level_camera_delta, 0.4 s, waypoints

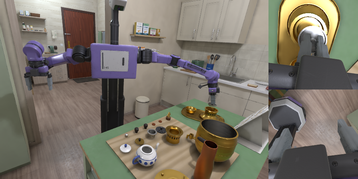R -517 293 756, 0 100 0, -98 0 -19, 94. L 645 425 1002, 21 97 -13, -51 -1 -86, 13. Base. Camera 578, 2 34 94, 100 -6 0

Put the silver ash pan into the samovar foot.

R501500500 L508526506500499499487 B500500501
